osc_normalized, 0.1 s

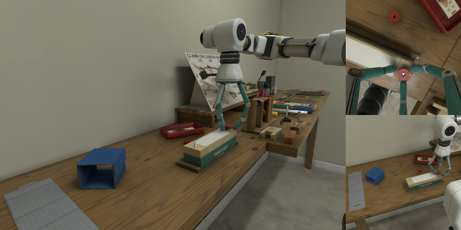R 379 -46 72, 0 0 -100, -8 -100 0, 35, tips 0 -24 199, 21 12 200, -21 12 199. Camera 90 526 256, 67 -71 -22, -73 -68 -3

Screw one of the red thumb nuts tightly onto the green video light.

[0.003, -0.001, -0.004, 0.012, -0.003, 0.352, 0.60, 0.000, 0.000, 0.000, 0.000, 0.000, 0.000, 0.000, 0.000, 0.000]
